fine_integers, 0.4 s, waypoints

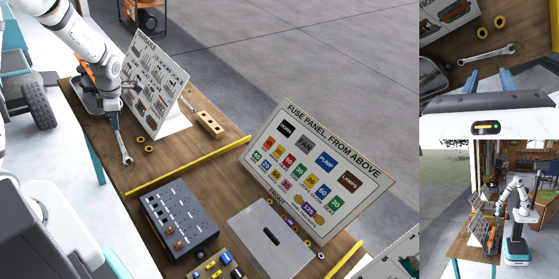R 225 -385 137, 1 0 -100, -88 47 0, 45. Base. Camera -419 -83 774, 42 -56 -71, -71 -69 13
22528,-38500,13683,-16091,26887,3,4461,0,0,0

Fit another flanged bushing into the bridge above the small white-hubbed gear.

14136,-45924,5392,-9593,29911,12,4461,52,0,0
